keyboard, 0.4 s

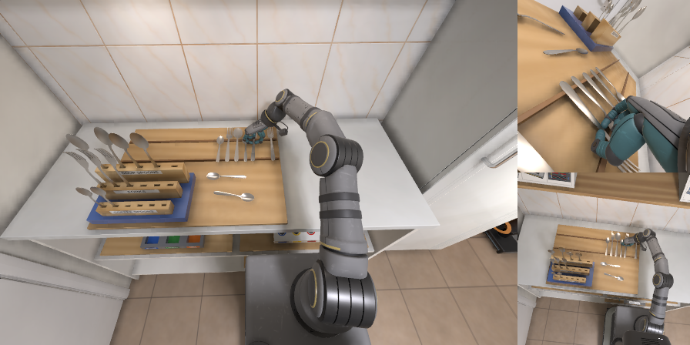R -21 578 576, -5 100 3, -100 -5 -3, 0, tips 15 30 90, 16 47 91, 5 37 56. Base. Head -2 53. Camera 595, 0 80 60, 100 0 0

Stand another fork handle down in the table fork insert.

> a25 r44 s12 i9 q1
